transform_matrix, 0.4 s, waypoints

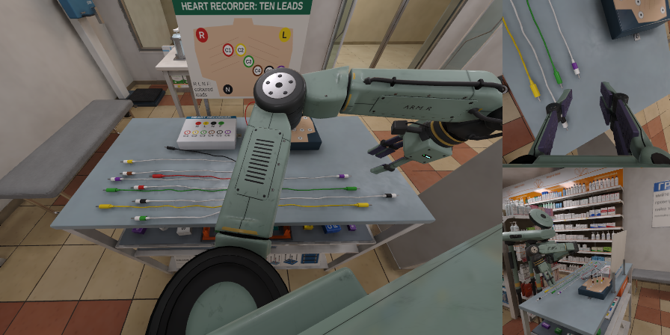R 403 -489 985, 37 3 -93, 73 -62 28, 48. Base. Camera 228 -27 1343, 60 -23 -76, -36 -93 0
matrix: 0.568 0.733 0.374 0.403 0.782 -0.622 0.031 -0.489 0.255 0.275 -0.927 0.985; gripper: 0.048
base: 0.000 0.000 0.000

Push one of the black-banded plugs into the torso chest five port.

matrix: 0.375 0.924 0.066 0.339 0.926 -0.377 0.013 -0.522 0.037 0.056 -0.998 0.971
